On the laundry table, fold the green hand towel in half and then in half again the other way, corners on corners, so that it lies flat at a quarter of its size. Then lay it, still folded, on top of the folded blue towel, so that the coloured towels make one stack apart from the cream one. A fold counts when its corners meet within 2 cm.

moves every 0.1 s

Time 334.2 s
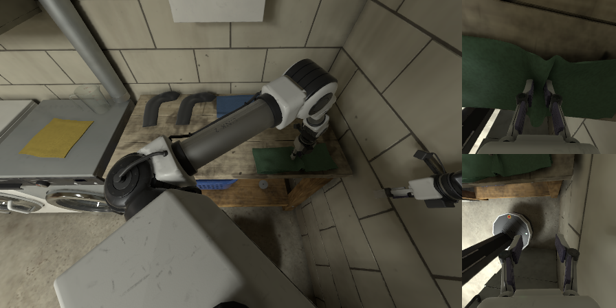C557 R629628291482597519598518503060e602516243 L583669354501600500599499514019e541555323

L499502499500500500490
hold
L498503499
hold
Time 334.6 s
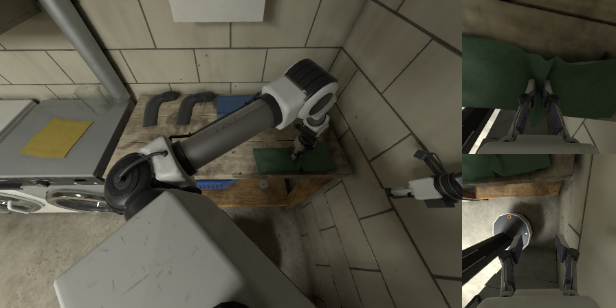C557 R629628291482597519598518503060e602516243 L583669353500600501599499514012e541555323

L499503499499500500494
L499502499499500500494
L499502500500500500495
L499503500500500500495
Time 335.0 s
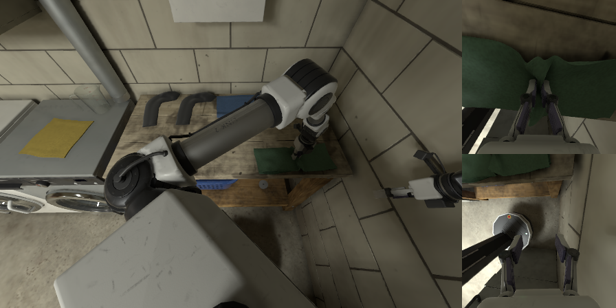C557 R629628291482597519598518503060e602516243 L583669353500600500599500514009e541555323

hold
hold
hold
L499489501500501499500
L498477502500502498500
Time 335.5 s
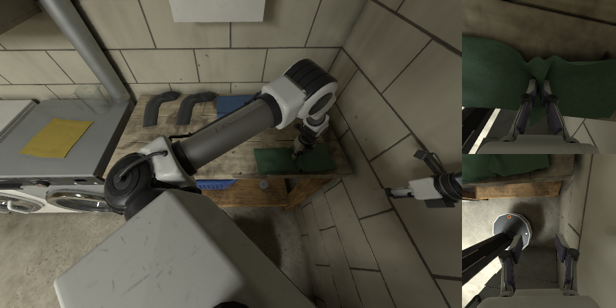C557 R629628291482597519598518503060e602516243 L583668354501600500599499514009e541554323

L498460504500504495500
L497449504500505494500
L498440505500507493500
L501439505500507493500
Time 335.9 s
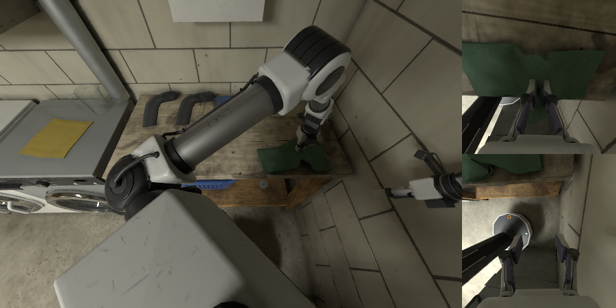C557 R629628291482597519598518503060e601516243 L582651355508600501599492507008e536538320

L506440506500506493500
L510440506500504494500
L513441506500502494500
L517442506500501494500
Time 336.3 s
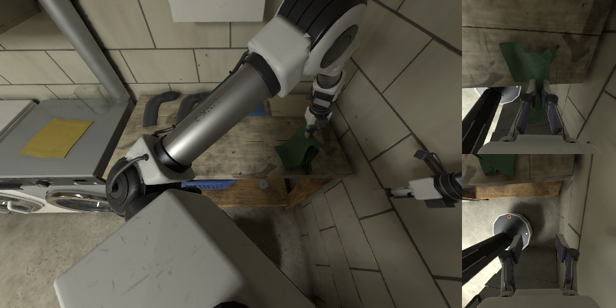C557 R629628291482597519598518503060e602516243 L586628358516599500599484502008e530524316

L527452506500500492500
L539464506500500491500
L551481505500500491500
L557494504500501491500
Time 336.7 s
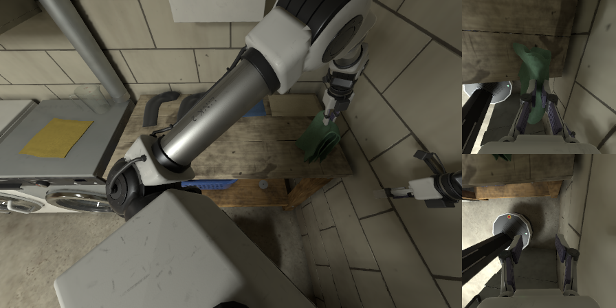C557 R629628291482597519598518503060e602516243 L600613360526597501597474502008e531524316

L554506504500500491500
L544512503500500492500
L512518502500500491500
L479521499501500491500
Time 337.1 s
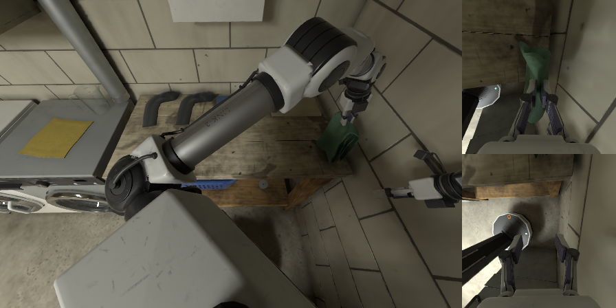C557 R629629291482597519598518503060e601516243 L616617361534594500594466502008e536537319

L457520499501500489500
L452519498500500490500
L452519499500500489500
L453520499500500489500
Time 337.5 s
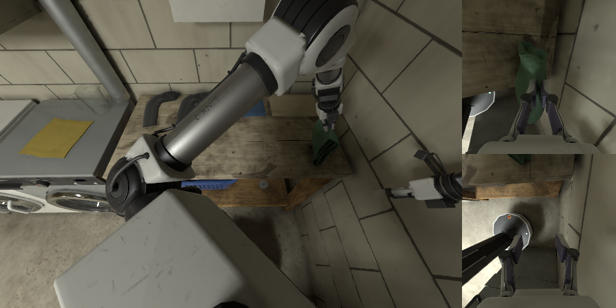C557 R629628291482596519598518503060e602516243 L601625361547588500588453502008e530526320

L454520499500500488500
L454521498500500487500
L455523498501500486500
L457524498501500486500
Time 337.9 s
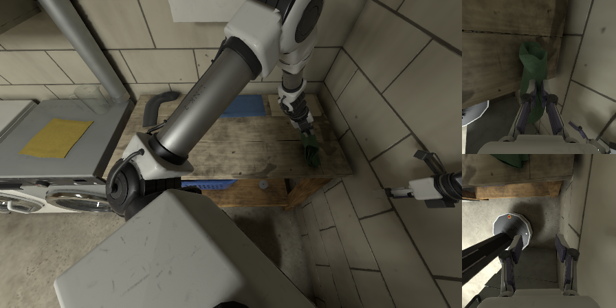C557 R629628291482596519598518503060e602516243 L583634361561579501579439502008e520523330

L459527499501500486500
L461529499501500486500
L462531499501501486500
L463531499501501486500
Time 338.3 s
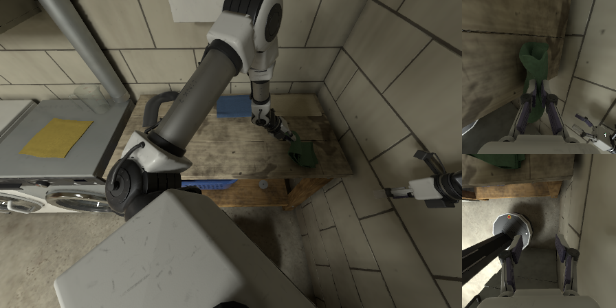C557 R629628291482596519598518503060e602516243 L568645360574567501567426501008e510532346

L464533499501500486500
L465535498500500487500
L468536498500500489500
L470535498500500491500
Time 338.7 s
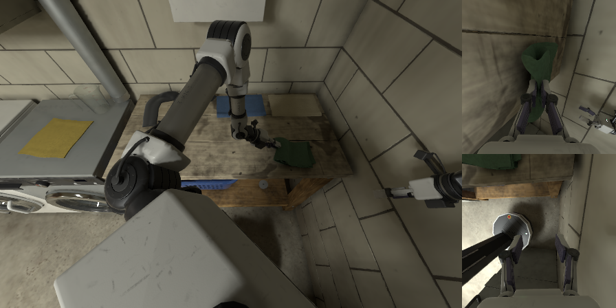C557 R629628291482597519598518503060e602516243 L555658360584553501553416501008e499551360

L475530498501500493500
L480523498501500495512
L490511499500500497500
L497500499500500498511
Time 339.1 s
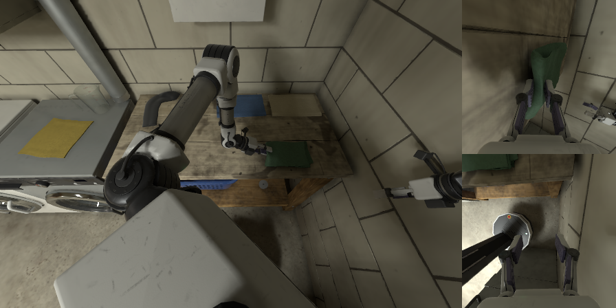C558 R629628291482597519598518503060e602516243 L547668360588547501547412501020e494564365

L502494499
L503494498500500500500
hold
hold
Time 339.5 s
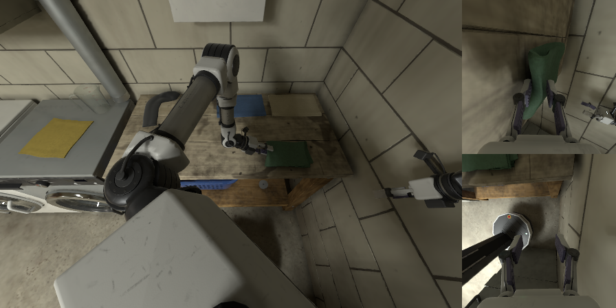C557 R629628291482597519598518503060e602516243 L548666360588547501547412501028e494563365

hold
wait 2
L500498498
hold
hold
